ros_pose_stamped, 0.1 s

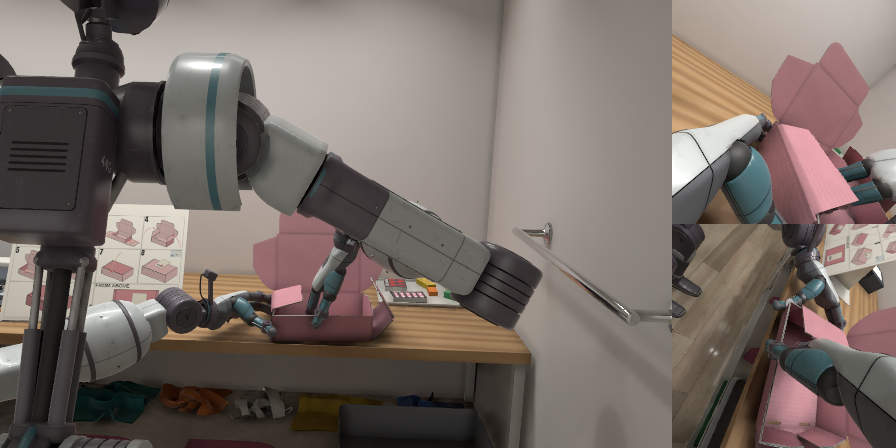R 542 -403 857, 13 -47 -87, 32 85 -42, 26, tips 89 108 107, 43 152 141, 12 156 152. L 580 -238 827, 6 -94 -34, -100 -7 0, 119, tips 20 43 132, 30 -157 132, 6 -149 141. Base. Camera -931 -379 1329, 98 1 -17, 2 -100 3
right_pose: {position: {x: 0.5416, y: -0.4026, z: 0.8574}, orientation: {x: 0.140, y: 0.957, z: -0.233, w: 0.104}}
right_gripper: {position: 0.0258}
right_thumb: {thumb_x: 0.0888, thumb_y: 0.1078, thumb_z: 0.1071}
right_index: {index_x: 0.0427, index_y: 0.1518, index_z: 0.1409}
right_middle: {middle_x: 0.0116, middle_y: 0.1562, middle_z: 0.1516}
left_pose: {position: {x: 0.5802, y: -0.2384, z: 0.8274}, orientation: {x: 0.598, y: -0.559, z: 0.418, w: 0.393}}
left_gripper: {position: 0.1190}
left_thumb: {thumb_x: 0.0204, thumb_y: 0.0427, thumb_z: 0.1315}
left_index: {index_x: 0.0299, index_y: -0.1573, index_z: 0.1318}
left_middle: {middle_x: 0.0056, middle_y: -0.1495, middle_z: 0.1415}
base: {forward: 0.0000, left: 0.0000, turn_left: 0.000}

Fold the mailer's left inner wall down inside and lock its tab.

right_pose: {position: {x: 0.5373, y: -0.3997, z: 0.8457}, orientation: {x: 0.171, y: 0.947, z: -0.262, w: 0.066}}
right_gripper: {position: 0.0291}
right_thumb: {thumb_x: 0.0886, thumb_y: 0.1082, thumb_z: 0.1070}
right_index: {index_x: 0.0426, index_y: 0.1518, index_z: 0.1410}
right_middle: {middle_x: 0.0162, middle_y: 0.1638, middle_z: 0.1474}
left_pose: {position: {x: 0.5780, y: -0.2463, z: 0.8263}, orientation: {x: 0.600, y: -0.558, z: 0.419, w: 0.391}}
left_thumb: {thumb_x: 0.0214, thumb_y: 0.0427, thumb_z: 0.1315}
left_index: {index_x: 0.0302, index_y: -0.1565, index_z: 0.1327}
left_middle: {middle_x: 0.0058, middle_y: -0.1479, middle_z: 0.1421}
